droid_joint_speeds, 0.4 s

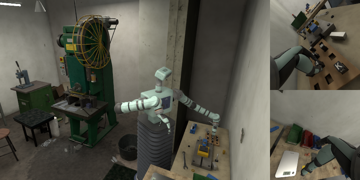R joints 74 92 -45 116 -122 96 -163, 432 -317 1374, 1 0 -100, 100 0 1, 81, tips 13 -10 103, 18 89 104, 3 90 105. L joints 3 52 1 58 118 -83 -67, 332 530 909, -1 0 -100, -60 80 0, 11, tips 13 -22 105, 13 -56 105, 6 -37 62. Torso joints 443. Base. Camera 1184 -1067 2083, -78 51 -37, 55 83 0

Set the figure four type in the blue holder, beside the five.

[0.00, 0.00, 0.00, 0.00, 0.00, 0.00, 0.00, 0.00, 0.000, 0.000, 0.000, 0.000, 0.000, 0.000, 0.000, 0.000, 0.000, 0.00, 0.00, 0.00, -0.01, 0.00, 0.00, -0.01, 0.92, 0.000, -0.014, 0.001, 0.000, 0.006, 0.000, 0.000, 0.000, 0.000, 0.000, 0.000, 0.000, 0.000]
